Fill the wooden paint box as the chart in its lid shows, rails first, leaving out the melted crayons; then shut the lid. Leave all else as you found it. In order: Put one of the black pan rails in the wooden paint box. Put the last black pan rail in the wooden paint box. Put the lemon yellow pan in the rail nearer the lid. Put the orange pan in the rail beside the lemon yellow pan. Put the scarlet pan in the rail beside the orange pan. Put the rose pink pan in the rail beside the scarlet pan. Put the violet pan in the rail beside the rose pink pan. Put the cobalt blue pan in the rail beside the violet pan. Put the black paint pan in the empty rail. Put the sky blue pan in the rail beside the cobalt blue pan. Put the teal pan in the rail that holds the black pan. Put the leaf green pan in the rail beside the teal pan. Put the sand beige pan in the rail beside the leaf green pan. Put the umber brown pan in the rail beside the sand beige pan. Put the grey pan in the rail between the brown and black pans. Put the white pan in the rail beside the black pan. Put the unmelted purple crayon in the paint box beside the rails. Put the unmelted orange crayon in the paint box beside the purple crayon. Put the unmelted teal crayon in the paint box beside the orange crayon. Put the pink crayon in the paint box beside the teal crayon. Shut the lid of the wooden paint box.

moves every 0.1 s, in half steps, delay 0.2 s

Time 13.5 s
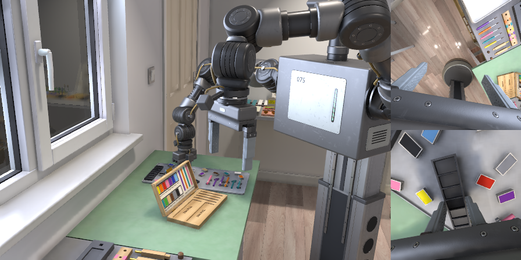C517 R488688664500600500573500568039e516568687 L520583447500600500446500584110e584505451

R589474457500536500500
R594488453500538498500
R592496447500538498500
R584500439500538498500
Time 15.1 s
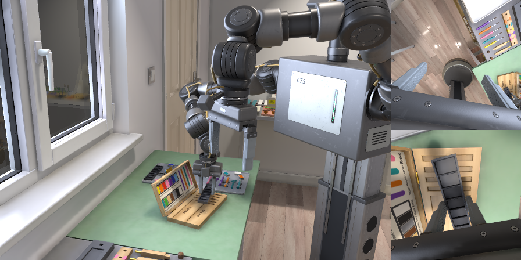C517 R512680601500600499597500474039e497592660 L521583447500600500446500584110e584506451

R488514448500520500500e470488435
R495516470500512500500e483494461
R498512486e491498482
hold
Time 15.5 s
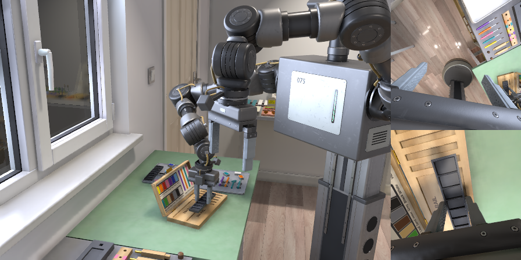C517 R509682588500600500591500458039e487590641 L521583447500600500446500584110e584506451

R500500500
hold
hold
R498504492
R495510484
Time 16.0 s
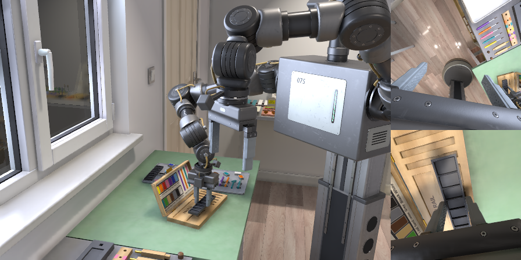C517 R508683587500600500590500457039e486590639 L521583447500600500446500584110e584506452

R495516478
R495518480
R498516486
R498512496
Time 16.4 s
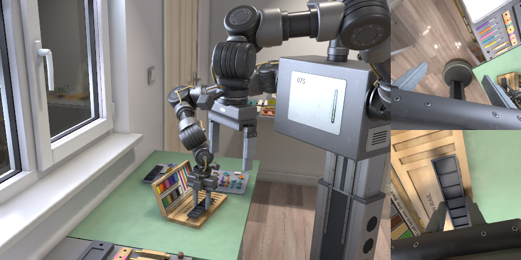C517 R507685584500600500590500457039e486592636 L521583447500600500446500584110e584506452

R500508500
R500508502
R500506500
R500506500
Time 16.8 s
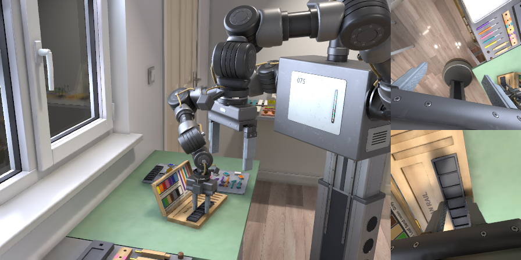C517 R507688583500600500590500457039e486594634 L521583447500600500446500584110e584506451

hold
hold
hold
R500500500500500500510
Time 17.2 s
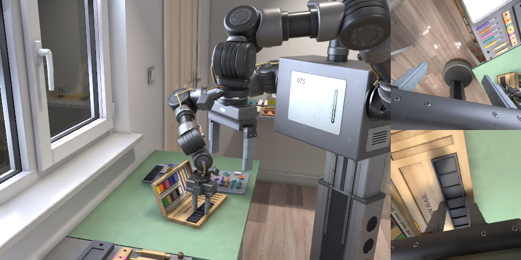C517 R507689583500600500590500457039e486594635 L521583447500600500446500584110e584506451

R500498500
hold
hold
R502494500
R502486500
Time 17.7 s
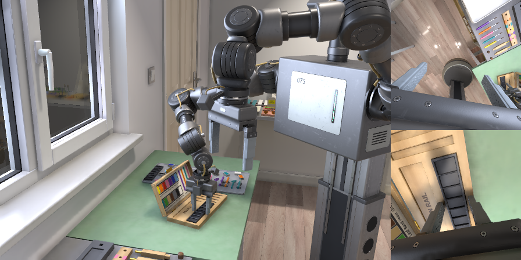C517 R507689583500600500590500457049e486594635 L521583447500600500446500584110e584506451

R502470510
R507456528500498500500
R514456558500496500500
R523470587500496500500
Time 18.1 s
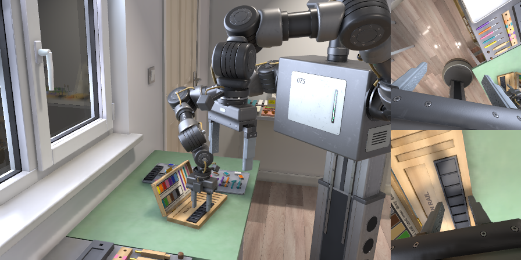C517 R507685584500600500590500457049e486593635 L521583447500600500446500584110e584506451

R528486607500496502500
R532496615500494502500
R532500617
R530500615500496500500
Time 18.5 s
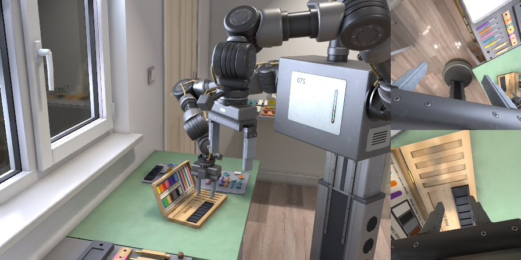C517 R512679602499600500591501459049e490587651 L521583447500600500446500584110e584506451

R528500615502494502500
R526500613502494502500
R512500616500494502500
R492498614
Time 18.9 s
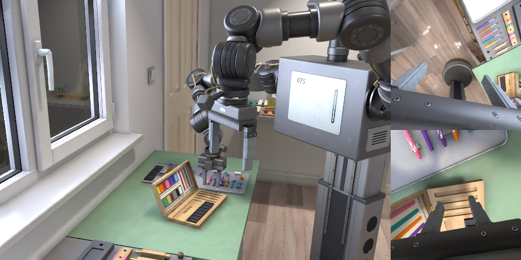C517 R518680625498600501593502463049e504579675 L521583447500600500446500584110e584506451

R464498607500494502500
R439498592500494502500
R417500579500494502500
R402500565500494500500
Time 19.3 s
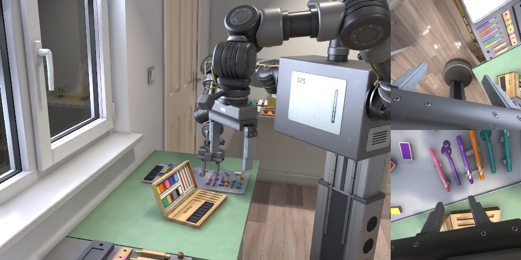C517 R515680648497600501594503466049e519565690 L521583447500600500446500584110e584506451

R396500556502494500500
R394500554502494502500
R394500554
R396500554500496502500
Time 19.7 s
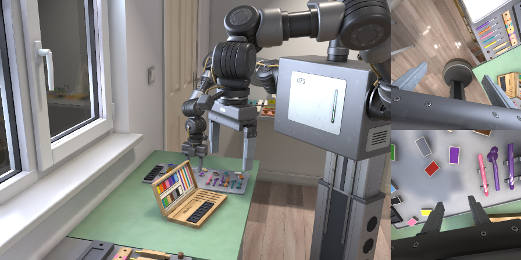C517 R495680661497600501595503470049e522561692 L521583447500600500446500584110e584506451

R394500554500494502500
R396500554502494502500
R396502554502496502500
R400504552502496504500
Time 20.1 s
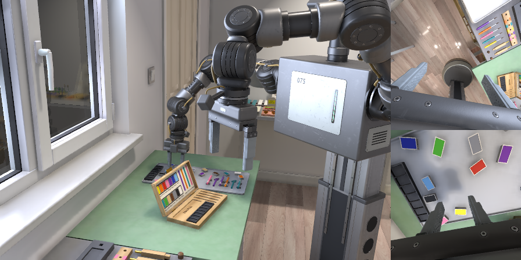C517 R474680672496600500596504474049e518564689 L521583447500600500446500584110e584506451

R412514545502496504500e450536454
R433526534e450538450
R453530522502498502500e466540457
R480530513e479532473
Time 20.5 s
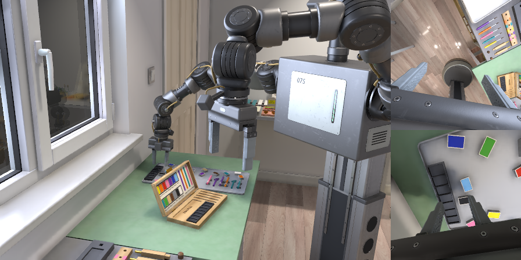C517 R455682682495600501597505477049e509572681 L521583447500600500446500584110e584506451

R494520506
R500508502
R502502500
hold
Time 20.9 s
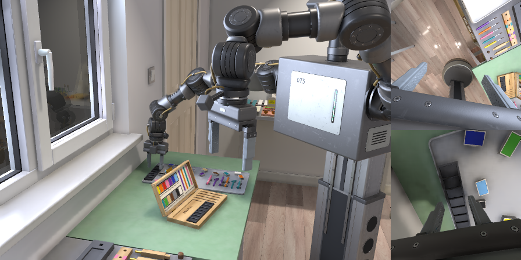C517 R451687684494600501597506477049e504578675 L521583447500600500446500584110e584506451

hold
R498512500500498500500
R496524498
R496526498
R500518500
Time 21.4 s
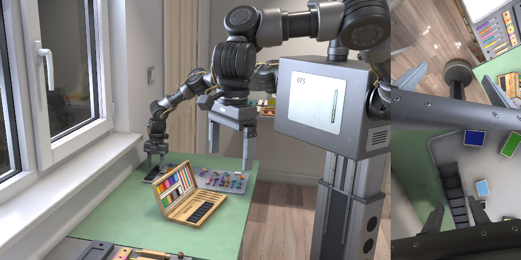C517 R451687684494600501597506478049e504579674 L521583447500600500446500584110e584506451

R500508500
hold
hold
R502500500500500500487
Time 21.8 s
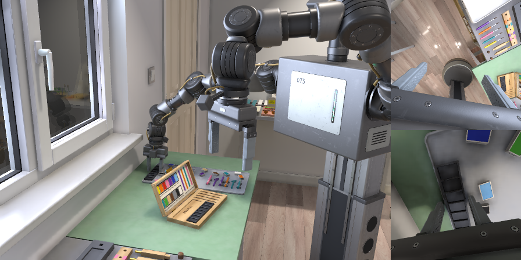C517 R450692684494600501597506478049e502582672 L521583447500600500446500584110e584506451

hold
hold
R500498500
hold
hold
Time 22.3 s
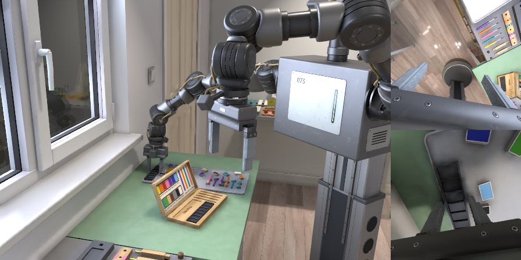C517 R451692684494600501597506478049e502582672 L521583447500600500446500584110e584506451

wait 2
R500498500500500500496
R500488500
R502476500
R514456498
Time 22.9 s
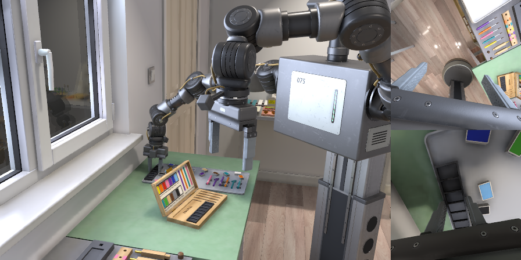C517 R450692684494600501597506478039e502582672 L521583447500600500446500584110e584506451

R532442495
R566446492500504500500
R596464487
R614484484498504500500
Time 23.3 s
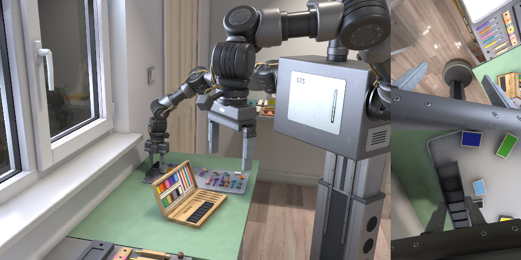C517 R453684684494600502597506478039e506575678 L520583447500600500446500584110e584506451

R617494482498506500500
R619498478
R617500472500504498500
R615500466500506498500
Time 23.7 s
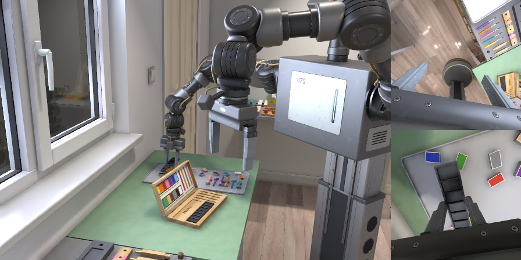C517 R474679681494600502596507475039e519564690 L521583447500600500446500584110e584506452

R613500460498506500500
R613500456498504500500e529482515
R608500452498504500500e522490511
R602498446500506498500e510498506
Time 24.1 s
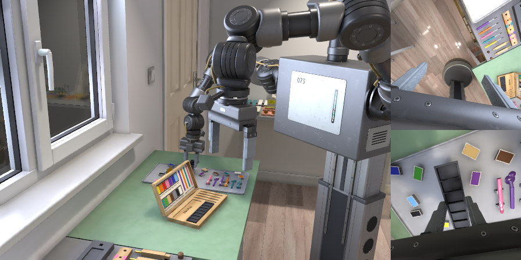C517 R497679674494600502595506471039e527557694 L521583447500600500446500584110e584506451

R596498437500506498500
R575500417
R549502400500504500500
R508500392500504500500
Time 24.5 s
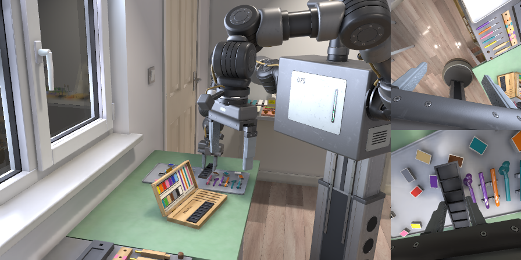C517 R518679663494600502594506467039e529556696 L521582447500600500446500584110e584506451

R476500391500506498500
R454500392
R446500392500506500500
R444500394
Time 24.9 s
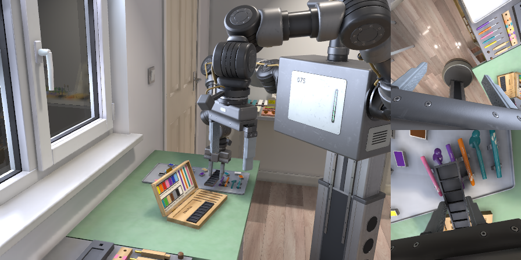C517 R522679642494600502593506465039e518567689 L521583447500600500446500584110e584506451

R444498396500506500500e421544403
R444498396500506500500e426536399
R442498396e434528398
R446502400500504500500
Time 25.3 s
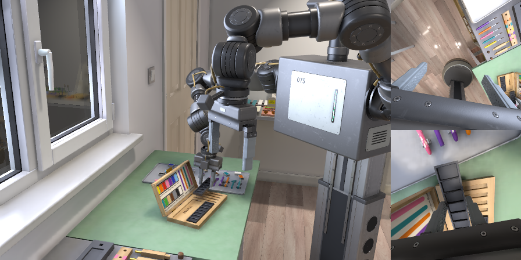C517 R511680621495600502592506461039e502579672 L521583447500600500446500584110e584506451

R451504404500506500500
R459512419
R468520437
R481522463500502502500
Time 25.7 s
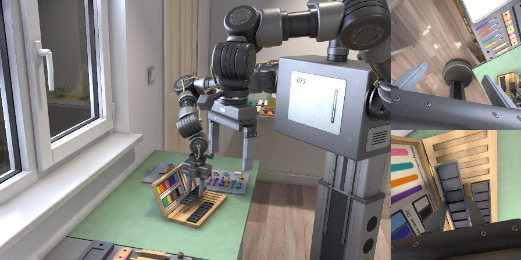C517 R499680601495600503591506458039e490584652 L521583447500600500446500584110e584506451

R491520482
hold
hold
hold
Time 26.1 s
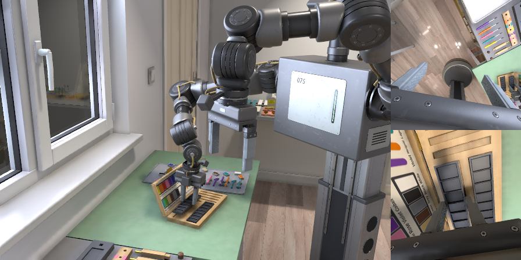C517 R495684591494600503590506457039e487588643 L521583447500600500446500584110e584506451

R500500500
R500500500
R502502500
R504508498
R504512498500498500500
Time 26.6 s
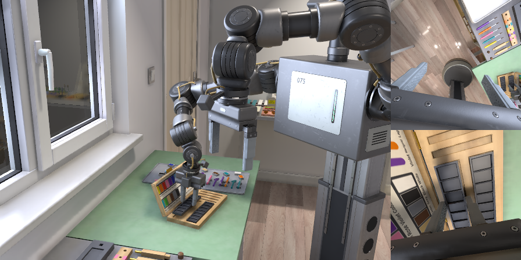C517 R495685592494600503590506457039e487588643 L521583447500600500446500584110e584506451

R502512500
R500510500
R500510500
R500508500
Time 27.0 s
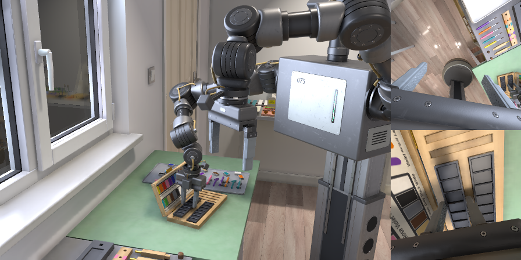C517 R495687591494600503590506457039e487590643 L521583447500600500446500584110e584506451

R500506500
R500504500
hold
hold
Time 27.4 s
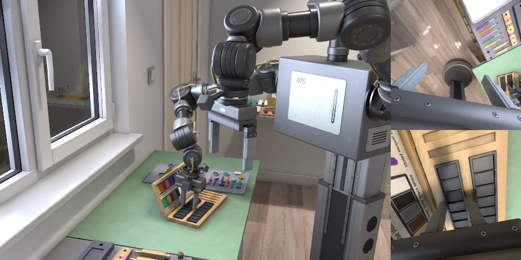C517 R495689591494600503590506457039e488591642 L521583447500600500446500584110e584506451

hold
R500500500500500500510
R500498500500500500503
R500494500
R502486500
R506472508
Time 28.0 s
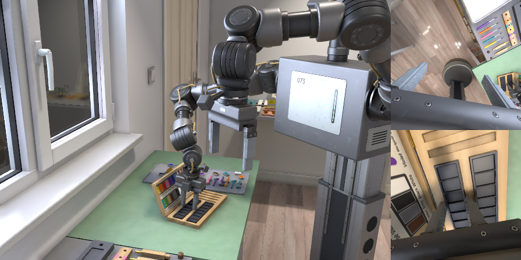C517 R495689591494600503590506457046e488591642 L521583447500600500446500584110e584506451

R513456522
R524456545500502498500
R539470571
R549486590498502498504e537472587
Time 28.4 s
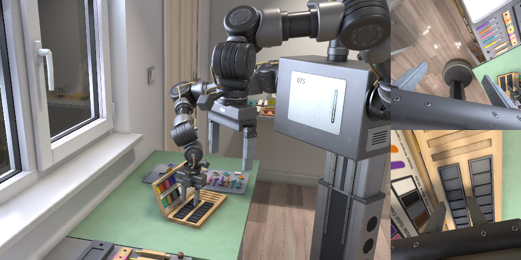C517 R496684593494600503590506457042e488588645 L521583447500600500446500584110e584506451

R553496598
R553498596500502498500
R553500596500502498500
R549500596500502498495
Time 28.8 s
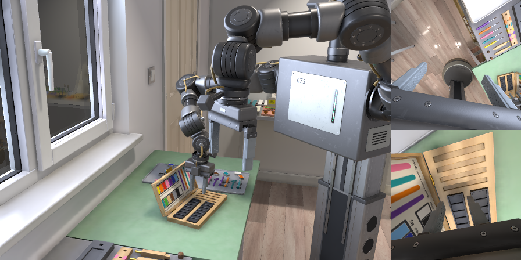C517 R505679609495600502590505456046e494582661 L521583447500600500446500584110e584506452

R546500600500502498500
R528498601498502498500
R502498604498502498500
R469500595
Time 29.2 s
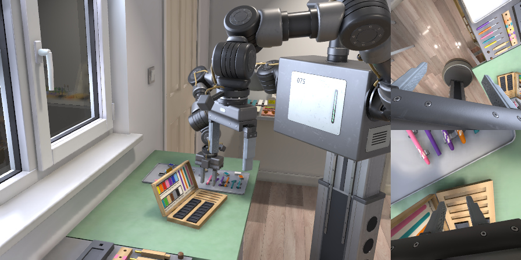C517 R515680629497600502589504455041e508575679 L521583447500600500446500584110e584506452

R441500582500502498500
R418500567
R404500553498502498500
R402500545
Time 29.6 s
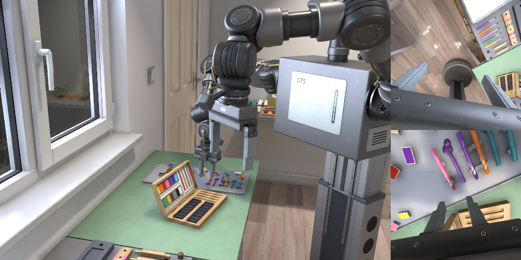C517 R511680648498600501589502454041e520564690 L521583447500600500446500584110e584506452

R399498542500502498500
R399500530
R400500512500502500500
R418510495500502500500
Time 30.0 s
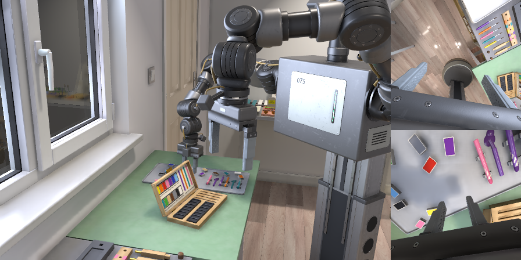C517 R491679659499600500588500453041e519564690 L521583447500600500446500584110e584506452

R441528486
R470538487
R488532492
R498518498
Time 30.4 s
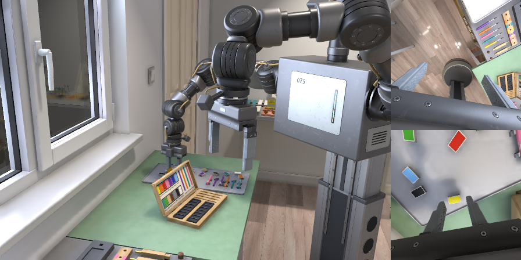C517 R474682659500600500588500452041e512570684 L521583447500600500446500584110e584506452

hold
hold
hold
R500514500500502500500
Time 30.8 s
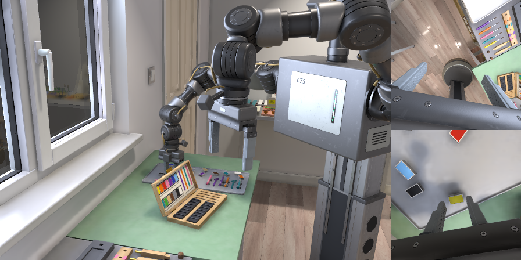C517 R473687658500600500588500452041e509573681 L521583447500600500446500584110e584506452

R500526500e490510488
R502526500e490510488
R500518498e494506492
Re494504494
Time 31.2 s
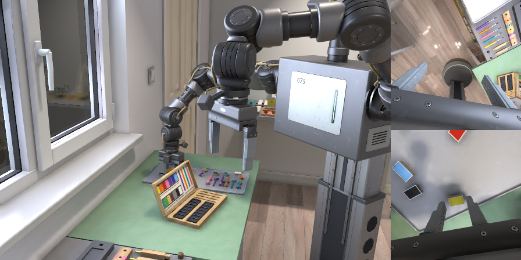C517 R473689658500600500587500451041e509574680 L521583447500600500446500584110e584506452

hold
hold
hold
R500500500500500500487
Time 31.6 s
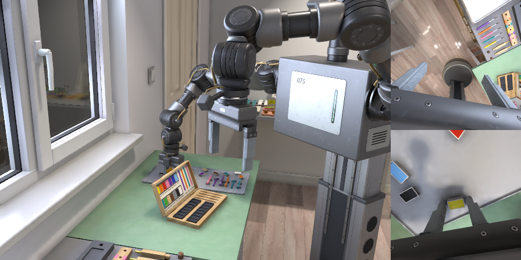C517 R473691658500600500587500451041e507575679 L521583447500600500446500584110e584506451

hold
hold
hold
R502498500
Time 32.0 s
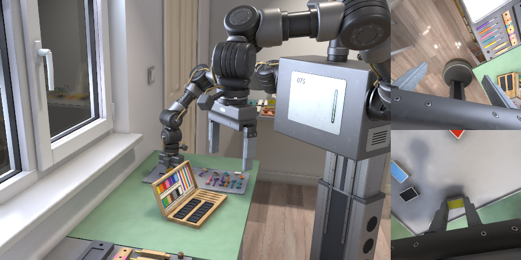C517 R473691658500600500587500451030e507575679 L521583447500600500446500584110e584506451

R502490500
R502476502
R506454504
R516438507
R550448512
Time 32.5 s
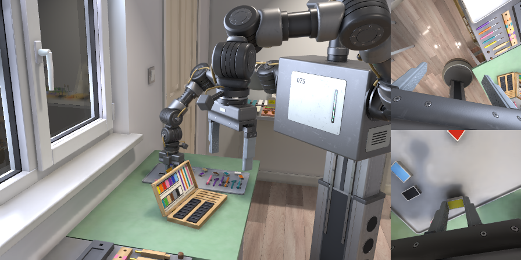C517 R473688658500600500587500451030e508573680 L521583447500600500446500584110e584506452

R584470511
R606488494500498498500
R609496474
R611500458500498500500
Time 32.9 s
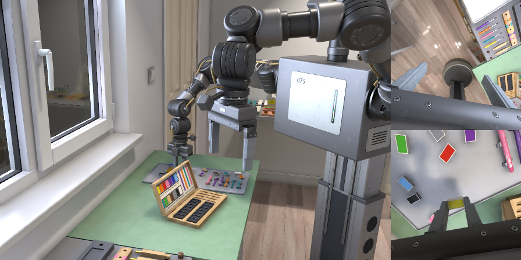C517 R485680660500600500587500451030e516566687 L521583447500600500446500584110e584506452

R608500450500498500500
R600500436
R587500427
R559500410500498498500
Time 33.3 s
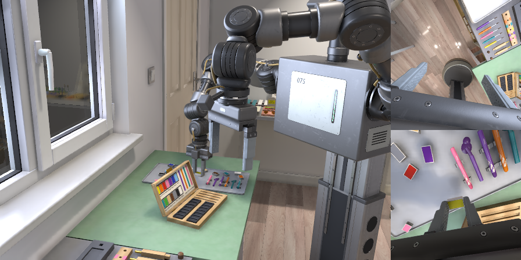C517 R507679651500600500588500452030e521563691 L521583447500600500446500584110e584506452

R524500397
R488500388500496500500
R464500391e423554417
R450500394500498500500e425544407
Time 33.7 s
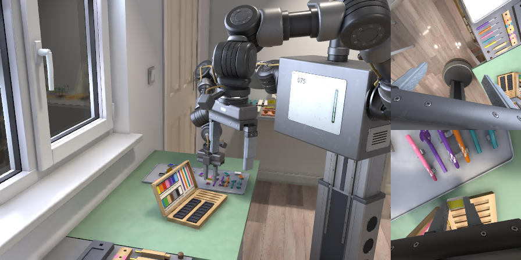C517 R517679632500600500588500453030e513571684 L521583447500600500446500584110e584506452

R444500394e429534404
R446500396500498500500e437528402
R446500398
R444500396500498500500
